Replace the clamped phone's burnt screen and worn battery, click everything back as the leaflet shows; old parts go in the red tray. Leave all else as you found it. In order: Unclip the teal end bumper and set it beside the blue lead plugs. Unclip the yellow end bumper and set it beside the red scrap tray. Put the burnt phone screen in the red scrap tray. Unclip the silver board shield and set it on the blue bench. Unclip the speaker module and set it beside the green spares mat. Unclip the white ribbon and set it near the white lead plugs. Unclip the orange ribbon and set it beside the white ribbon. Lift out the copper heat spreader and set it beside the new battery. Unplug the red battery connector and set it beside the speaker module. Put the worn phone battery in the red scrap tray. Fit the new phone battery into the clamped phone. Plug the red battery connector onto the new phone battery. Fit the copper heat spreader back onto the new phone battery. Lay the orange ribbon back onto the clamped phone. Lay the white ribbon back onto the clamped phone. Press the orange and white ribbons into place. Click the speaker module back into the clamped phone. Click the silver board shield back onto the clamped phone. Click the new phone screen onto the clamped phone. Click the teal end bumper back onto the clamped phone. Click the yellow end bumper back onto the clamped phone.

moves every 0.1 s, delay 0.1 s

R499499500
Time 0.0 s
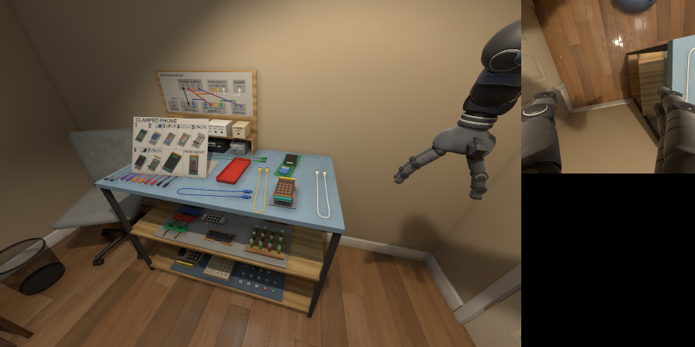C532 R630579362499600500414499550152t500408677i515590678m485590678e647472254 E530532

R499497500
R499493499e501497501
R498487499e501491501
R498482499e502485502
R498479500e501481502
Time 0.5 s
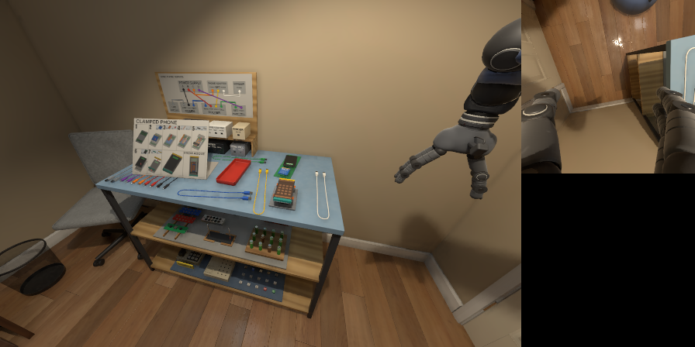C532 R630578361499600500414499550152t500408677i515590678m485590678e647473254 E530532

R499474500e500479502
R499471500e500479501
R499472499e500479501
R498477499e501481502
R498479499e501482502
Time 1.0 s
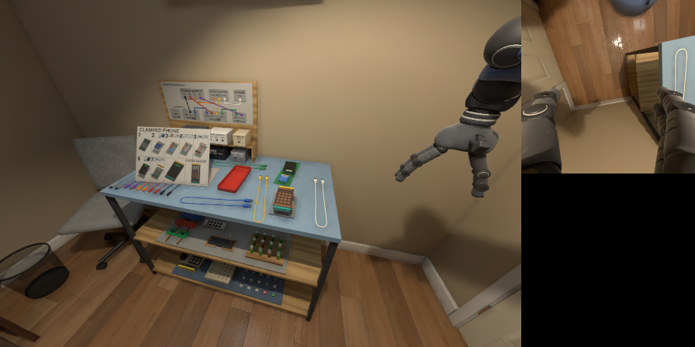C532 R630577361499600500414499550152t500408677i515590678m485590678e647472254 E530532

R499479500e501482502
R499478500e501481502
R498477500e501481502
R498477499e501481502
R498478499e502482502
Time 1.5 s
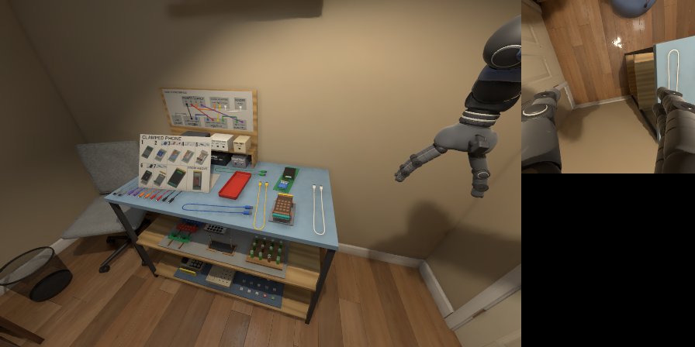C532 R630577362499600500414499550152t500408677i515590678m485590678e647472254 E530532

R499478499e502481502
R499477500e501480502
R498476500e501480502
R498477500e501481502
R498478499e501481502
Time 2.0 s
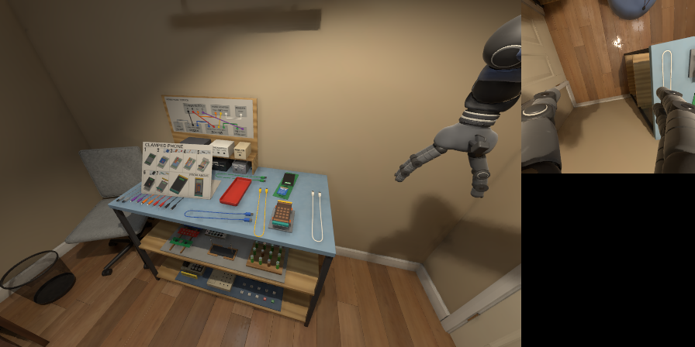C532 R630577362499600500414499550152t500408677i515590678m485590678e647472254 E530532

R499478499e501481502
R498477499e501481502
R498478500e501482502
R498479500e501482502
R499480500e502482502
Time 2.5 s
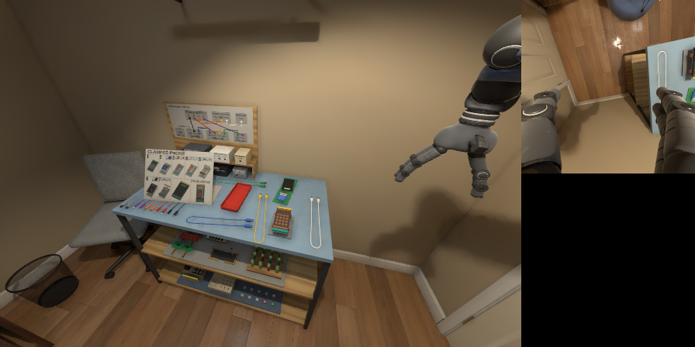C532 R630577361499600500414499550152t500408677i515590678m485590678e647472254 E530532

R499483499e503483503
R498488499e503489502
R498493499e502496502
hold
hold
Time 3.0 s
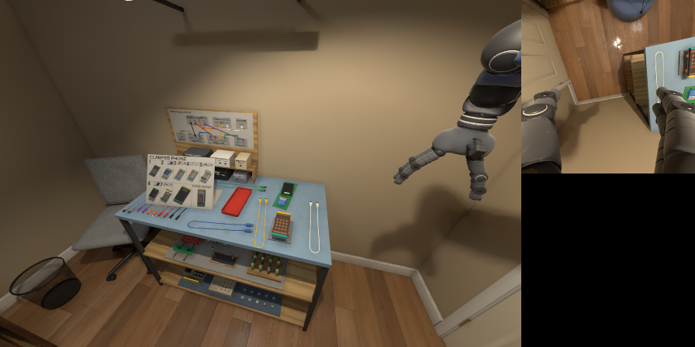C532 R630579361499600500414499550152t500408677i515590678m485590678e647472254 E530532

R498498500
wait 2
B500504500
B501511500
B502520500
B504530500
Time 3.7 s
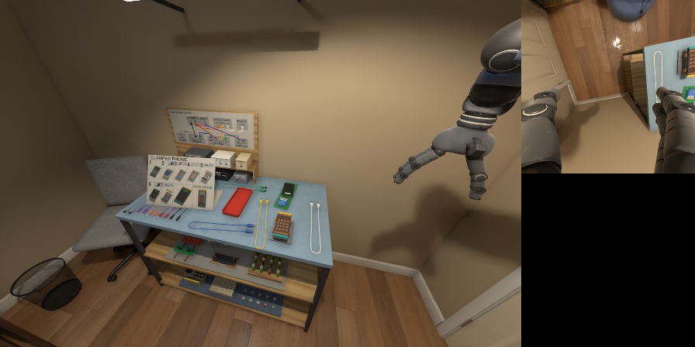C532 R630579362499600500414499550152t500408677i515590678m485590678e647472255 E530532

B505539500
B505547499
B506554499
B507560500
B507565500
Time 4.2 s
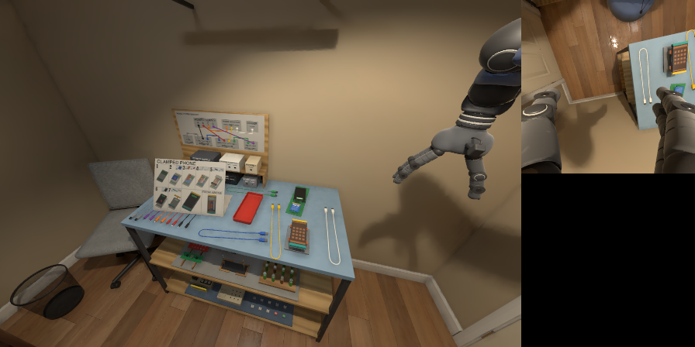C532 R630579362499600500414499550152t500408677i515590678m485590678e649472253 E530532

B507569500
B508572500
B508573500
B508572500
B507570500
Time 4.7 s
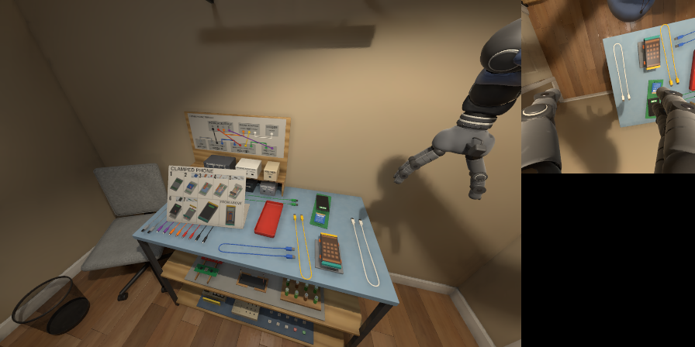C532 R630579362499600500414499550152t500408677i515590678m485590678e650472252 E530532

B507567500
B507563500
B507557500
B506550499
B505542499
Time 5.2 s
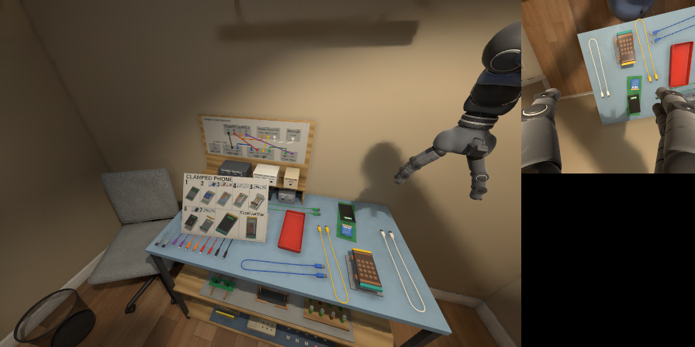C532 R630579361499600500414499550152t500408677i515590678m485590678e650472252 E530532

B503534500
B502525500
B502515500
hold
hold
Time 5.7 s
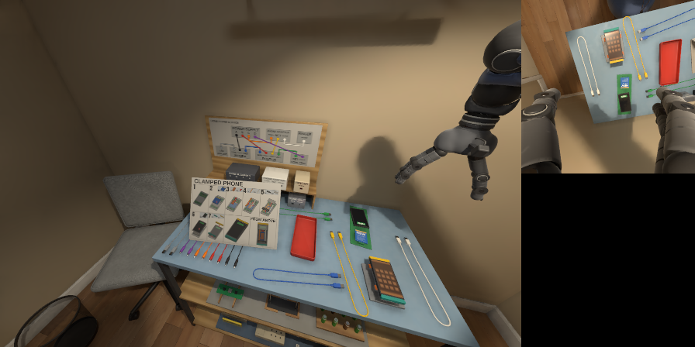C532 R631579361499600500414499550152t500408677i515590678m485590678e649472253 E530532

hold
hold
hold
hold
hold
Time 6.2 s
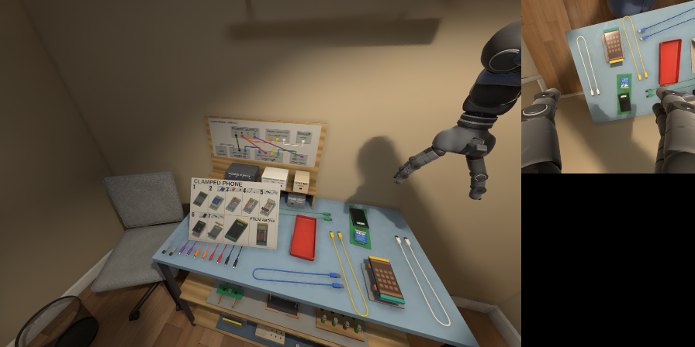C532 R630579361499600500414499550152t500408677i515590678m485590678e647472254 E530532

hold
hold
E488504
E462511
E427522
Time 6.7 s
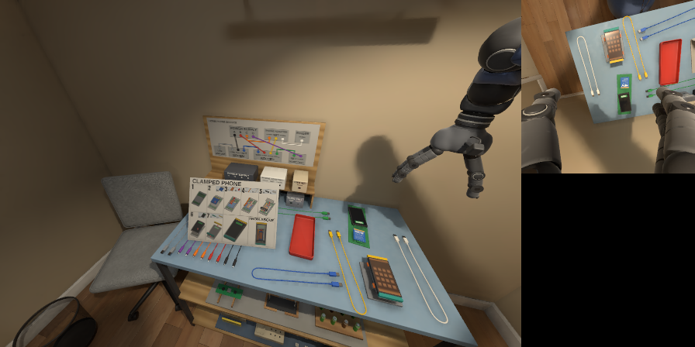C532 R627579364499600500413499549152t500408677i515590678m485590678e646472257 E529532

E396531
E376537
E375538
E391533
E424523
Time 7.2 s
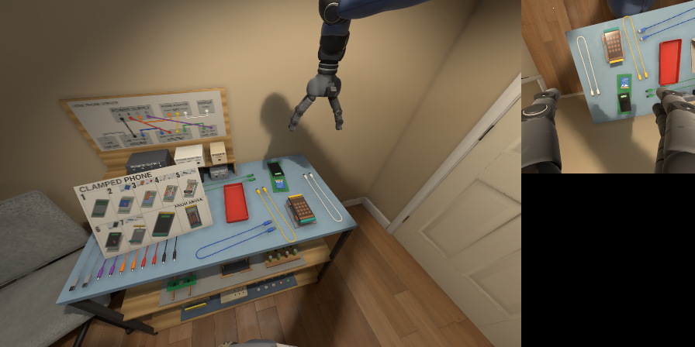C542 R540576415499600499400499496152t500408677i515590678m485590678e612469334 E497542

hold
hold
hold
hold
hold
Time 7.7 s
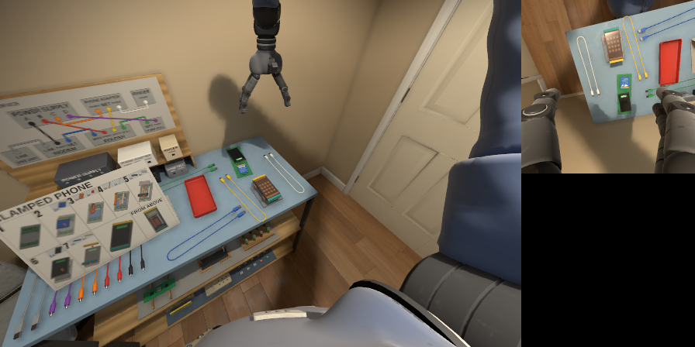C545 R503575420499600499403499476152t500408677i515590678m485590678e590468356 E485545

hold
R499500497t500501500i500499500m500499500
R500507493500499500500t500509500i500491500m500491500
R502516488500497500500t500512500i500488500m500488500
R505528481500495500500t500511499i500489499m500489499
R507538475500493500500t500508499i500490499m500490499e518517506
R508544472500492500500t500506500i500489500m500489500e518519507
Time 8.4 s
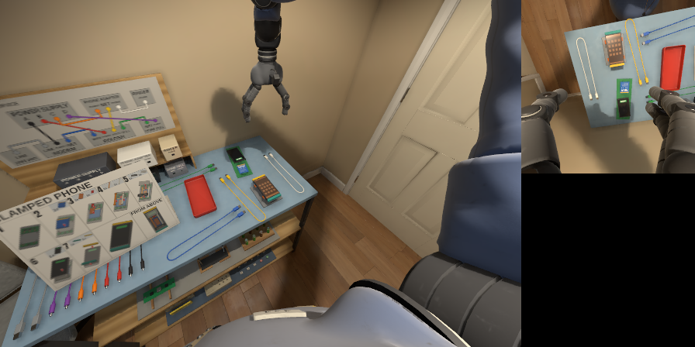C545 R504584415500600499404499471132t500421677i515576678m485576678e593471357 E485545

R508545471500492500500t500506500i500488500m500488500e518520508
R508546470500493500500t500506500i500488500m500488500e517522509
R508546470500493500500t500507500i500489500m500489500e519533514
R507546470500492501500t500508500i500495500m500495500e522541516
R508546471500492501500t500509500i500496500m500496500
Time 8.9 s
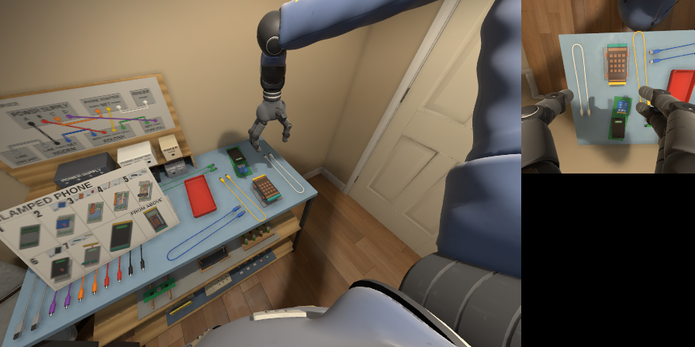C545 R508609400500600499409500458105t500432677i515559678m485559678e602482361 E485545

R509546471500492500500t500509500i500498500m500498500
R508545470500492500500t500503500i500493500m500493500
R508546469500492500500i500499500m500499500e508525510
R508546470500492501500t500503500i500497500m500497500e506525509
R508544471500493501500t500503500i500502500m500502500e504526509
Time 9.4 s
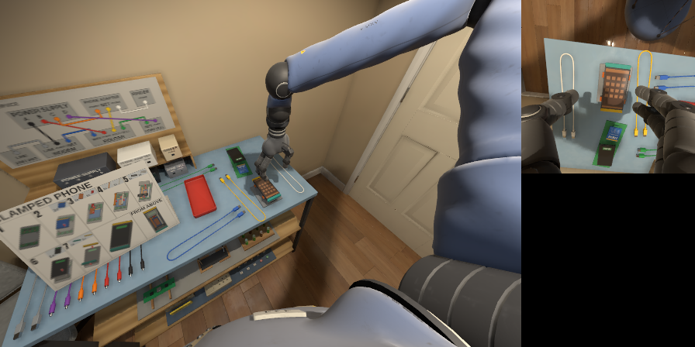C545 R513634385500600499416499445092t500439677i515554678m485554678e607498367 E485545

R508542473500493500500t500502500i500502500m500502500e505529510
R505533479500494500500e508533510
R503524485e511535508
R501512492500499500500e510525505
Re506510501
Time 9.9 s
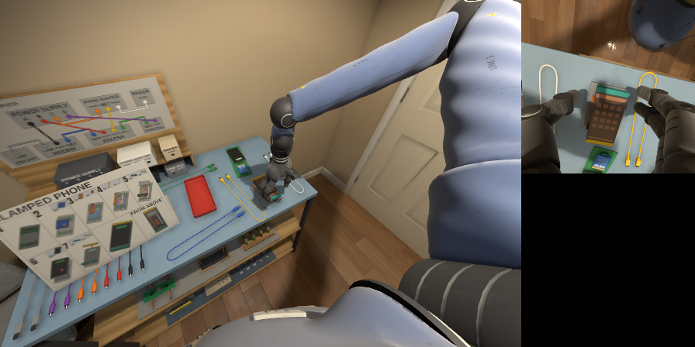C545 R516652374499600499422499438091t500442677i515556678m485556678e609512372 E485545

R499498499
hold
hold
hold
R499498499
R498498498
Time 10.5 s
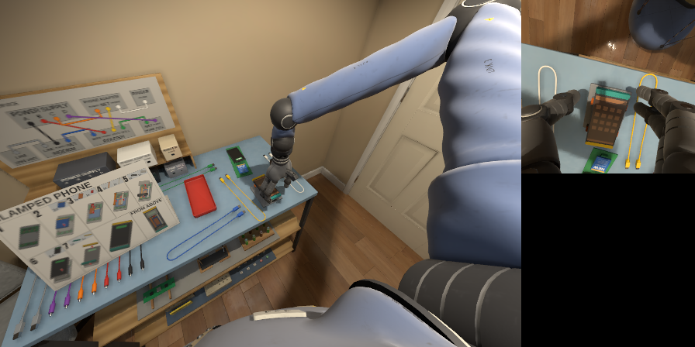C545 R516652374500600499422499438092t500442677i515556678m485556678e610514373 E485545

hold
hold
R499498499
hold
R499502498e506509501
R499510497e509523504
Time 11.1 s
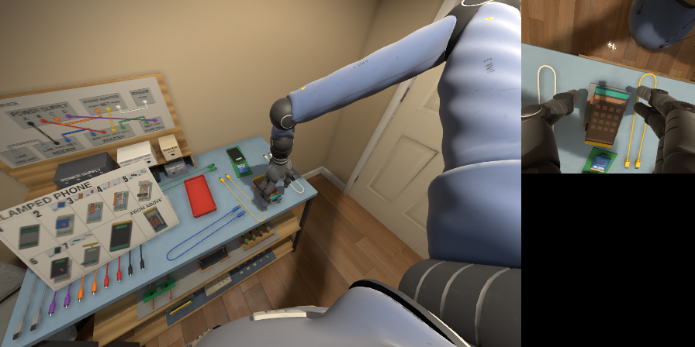C545 R515651374499600499422499438092t500442677i515556678m485556678e610513373 E485545

R499515497500499500500e507529506
R499516497
R499514497
R499511497
R499507498
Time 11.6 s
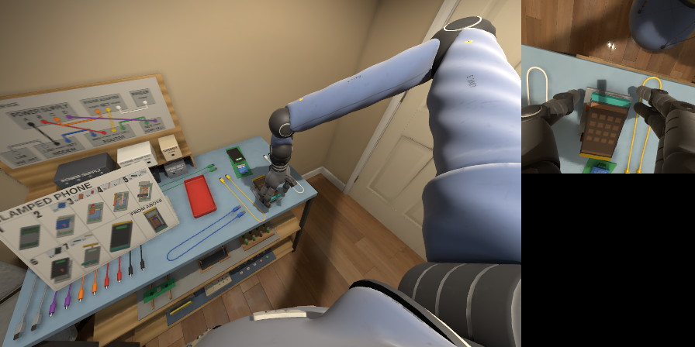C545 R515660373499600499422499437092t500442677i515556678m485556678e610524375 E485545

hold
hold
hold
Rt500508500i500491500m500491500
Rt500512500i500488500m500488500
Rt500511500i500488500m500488500
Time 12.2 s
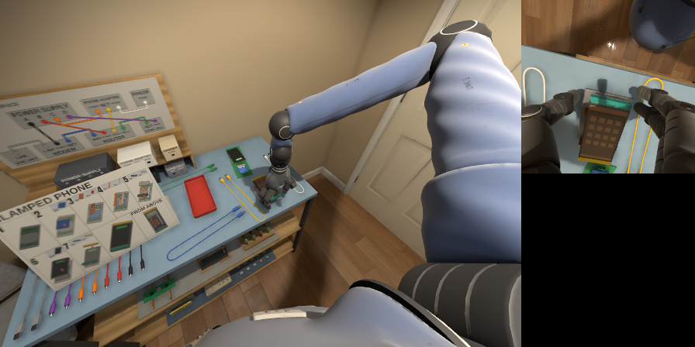C545 R515661373499600499422499437088t500444677i515554678m485554678e610525376 E485545

Rt500511500i500488500m500501500
Rt500512500i500488500m500501500
Rt500500499i500500499m500499500
Rt500504498i500498499m500491499
Rt500515496i500491498m500482498
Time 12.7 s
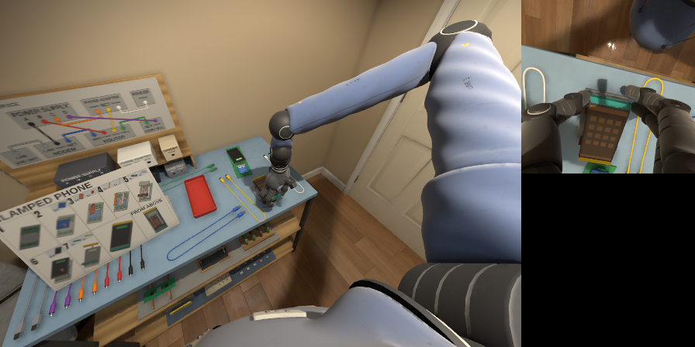C545 R515661373499600499422499437062t500459677i515537678m485550678e610525376 E485545

Rt500526493i500481496m500475496
hold
Rt500527492i500486497m500470495
Rt500527492m500469494
Rm500468494
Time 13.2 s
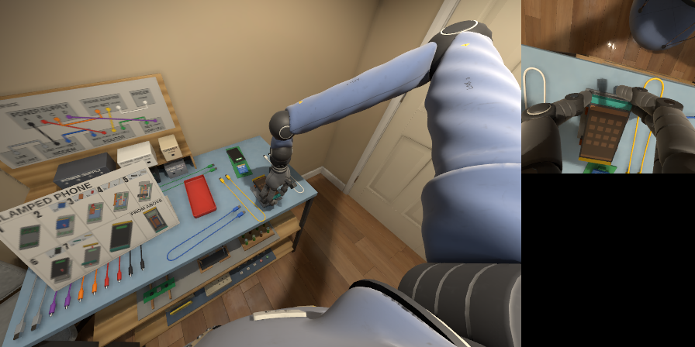C545 R515661373499600499422499437050t500462675i515520674m485549678e610525376 E485545

hold
hold
R499498498
R499497499
R499495499
